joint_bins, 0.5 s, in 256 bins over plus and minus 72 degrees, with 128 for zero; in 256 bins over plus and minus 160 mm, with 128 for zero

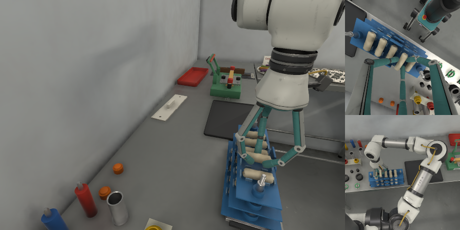R joints 129 35 -117 115 -70 74 156, 431 -73 126, 0 -2 -100, -8 100 -2, 22, tips 0 -18 199, 14 9 199, -14 9 198. Torso joints 260. Base. Camera 488 263 414, 35 -78 -52, -92 -40 -2

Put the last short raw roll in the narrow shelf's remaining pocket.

126 128 127 129 125 126 132 30 128 125 129 130 129 129 126 129 129 128 128 128 128
